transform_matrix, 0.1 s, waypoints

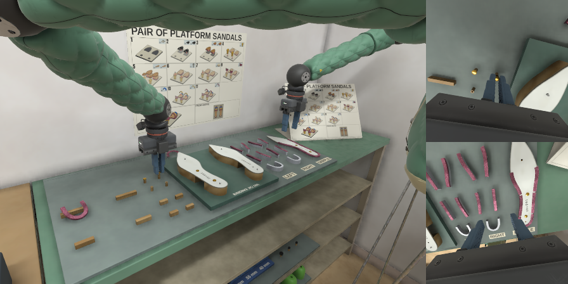R 571 -324 131, 0 1 -100, -19 -98 -1, 58. L 777 190 44, 0 0 -100, -20 -98 0, 9. Camera 172 621 441, 61 -70 -37, -74 -67 4
right matrix: 0.982 -0.189 -0.001 0.571 -0.189 -0.982 0.006 -0.324 -0.003 -0.006 -1.000 0.131; gripper: 0.058
left matrix: 0.980 -0.197 0.000 0.777 -0.197 -0.980 0.003 0.190 0.000 -0.003 -1.000 0.044; gripper: 0.009

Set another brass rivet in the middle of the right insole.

right matrix: 0.982 -0.189 -0.001 0.571 -0.189 -0.982 0.007 -0.324 -0.002 -0.006 -1.000 0.131
left matrix: 0.980 -0.201 0.002 0.772 -0.201 -0.980 0.000 0.181 0.002 0.000 -1.000 0.074; gripper: 0.000
